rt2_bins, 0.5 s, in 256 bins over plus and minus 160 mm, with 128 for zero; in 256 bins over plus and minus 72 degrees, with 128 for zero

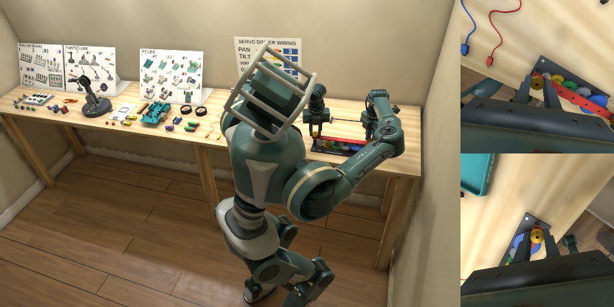R 544 44 80, -1 -1 -100, -10 -100 1, 25. L 391 218 78, 0 0 -100, 84 -54 -1, 25. Base. Camera -378 -743 1067, 26 71 -66, 88 -45 -14

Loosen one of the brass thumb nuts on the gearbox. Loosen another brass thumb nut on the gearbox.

0 128 128 129 129 128 232 217 129 128 128 128 127 233 217 128 128 128
